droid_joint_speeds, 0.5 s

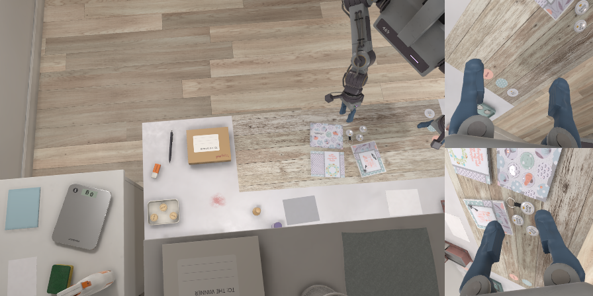R joints 125 -4 55 91 27 -19 34, 403 88 122, 17 41 -90, -25 -86 -44, 35. L joints 170 -18 -45 127 -35 -53 -15, 274 325 236, 0 0 -100, 0 -100 0, 72. Torso joints 446. Base. Camera 1081 185 1318, -16 -22 -96, -82 58 0

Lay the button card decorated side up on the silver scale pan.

[-0.58, -0.04, -0.12, -0.57, -0.40, 0.33, -0.09, 0.51, 0.00, 0.00, 0.00, 0.00, 0.00, 0.00, 0.00, 0.00, 0.000, 0.000, 0.000, 0.000]
